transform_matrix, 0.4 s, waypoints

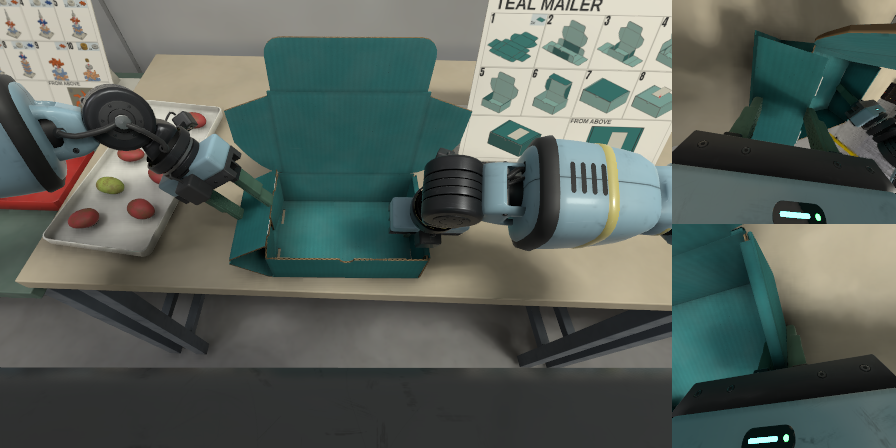R 489 -139 798, 33 0 -95, -3 -100 -1, 9. L 492 140 873, -1 -56 -83, -1 -83 56, 59. Base. Camera 183 0 1294, 54 0 -84, 0 -100 0
right matrix: 0.945 -0.030 0.326 0.489 -0.030 -1.000 -0.005 -0.139 0.326 -0.005 -0.945 0.798; gripper: 0.009
left matrix: 1.000 -0.009 -0.011 0.492 -0.014 -0.828 -0.561 0.140 -0.004 0.561 -0.828 0.873; gripper: 0.059
base: 0.000 0.000 0.000

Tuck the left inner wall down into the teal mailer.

right matrix: 0.939 -0.037 0.343 0.490 -0.037 -0.999 -0.006 -0.140 0.343 -0.007 -0.939 0.787; gripper: 0.007
left matrix: 1.000 -0.013 -0.008 0.492 -0.015 -0.954 -0.298 0.098 -0.004 0.299 -0.954 0.865; gripper: 0.056
